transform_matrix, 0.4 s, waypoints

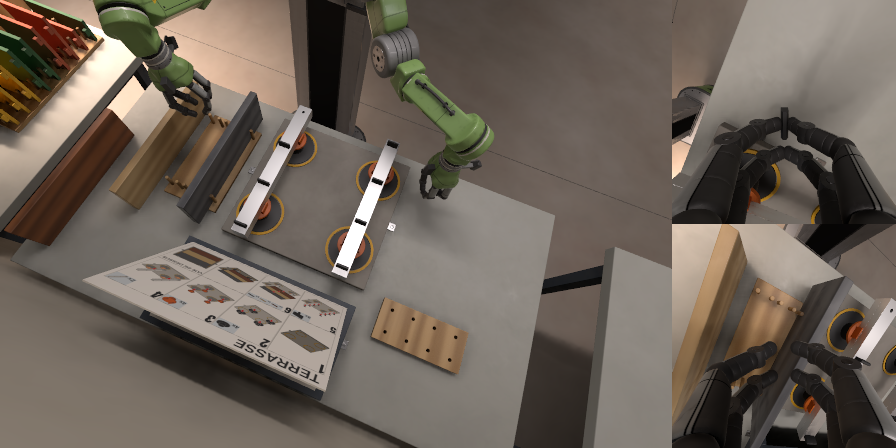R 456 -127 1001, -10 18 -98, -48 85 21, 14, tips 18 -15 147, 18 15 146, -18 15 147, -18 -15 147. L 354 517 889, 0 1 -100, 87 50 0, 2, tips 19 9 146, 18 -9 146, -18 -4 145, -18 6 145. Base. Camera 841 388 1691, -33 -8 -94, -40 91 6
right matrix: -0.869 -0.484 -0.101 0.456 -0.495 0.850 0.182 -0.127 -0.002 0.209 -0.978 1.001; gripper: 0.014; thumb: 0.018 -0.015 0.147; index: 0.018 0.015 0.146; middle: -0.018 0.015 0.147; ring: -0.018 -0.015 0.147
left matrix: -0.501 0.866 -0.002 0.354 0.866 0.501 0.006 0.517 0.006 0.001 -1.000 0.889; gripper: 0.002; thumb: 0.019 0.009 0.146; index: 0.018 -0.009 0.146; middle: -0.018 -0.004 0.145; ring: -0.018 0.006 0.145
base: 0.000 0.000 0.000

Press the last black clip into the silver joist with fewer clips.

right matrix: -0.869 -0.484 -0.101 0.456 -0.495 0.850 0.181 -0.126 -0.002 0.208 -0.978 1.001; thumb: 0.018 -0.016 0.146; ring: -0.018 -0.016 0.147
left matrix: -0.501 0.866 -0.003 0.354 0.866 0.501 0.005 0.518 0.006 0.000 -1.000 0.888; gripper: 0.000; thumb: 0.019 -0.016 0.131; index: 0.018 0.027 0.122; middle: -0.018 0.028 0.122; ring: -0.018 -0.028 0.122
base: -0.001 -0.022 0.024
